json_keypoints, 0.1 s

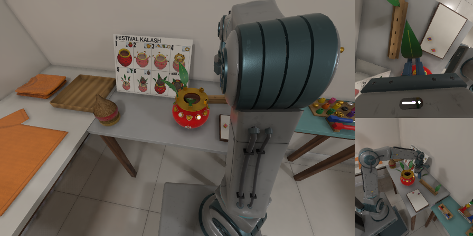R 511 -12 176, 2 -14 -99, -92 -38 3, 9. Base. Camera 0 155 558, 64 4 -77, 6 -100 0
{"arm": {"points": [508.0, 5.0, 294.7, 524.1, -6.8, 175.5, 497.3, -17.7, 176.5]}, "base": [0.0, 0.0, 0.000]}

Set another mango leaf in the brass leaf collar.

{"arm": {"points": [484.9, 47.5, 315.9, 489.7, 24.8, 197.8, 469.7, 24.8, 198.6]}}
